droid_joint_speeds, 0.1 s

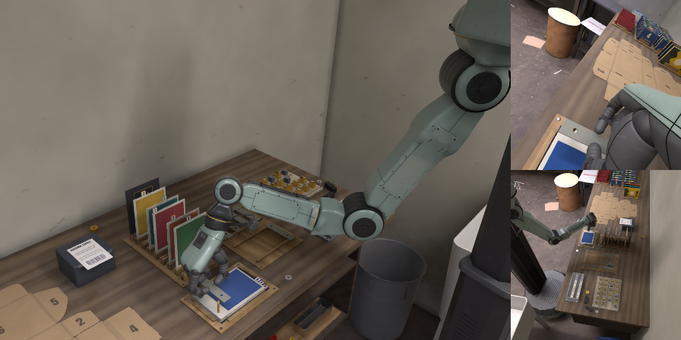R joints -51 21 84 25 -88 -40, 349 491 63, -11 -15 -98, -12 98 -14, 8, tips 22 36 129, 24 72 130, 8 54 76, -13 52 68. Torso joints 756. Base. Camera -426 928 899, 71 -52 -48, -57 -82 3

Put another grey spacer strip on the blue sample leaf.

[-0.03, 0.06, -0.15, -0.01, 0.09, -0.01, 1.00, 0.000, 0.000, 0.000, 0.000, 0.000, 0.000, 0.000, 0.000, 0.000, 0.000, 0.000, 0.000, 0.000, 0.000, 0.000, 0.00]
